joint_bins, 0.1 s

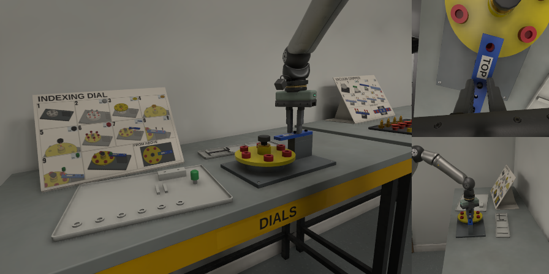R joints 61 31 -42 101 24 57 -132, 23 -511 109, 0 0 -100, 34 -94 0, 19. Torso joints 499. Camera 587 10 260, -42 -88 -22, -89 44 -6

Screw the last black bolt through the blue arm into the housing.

135 126 138 128 121 127 94 43 128
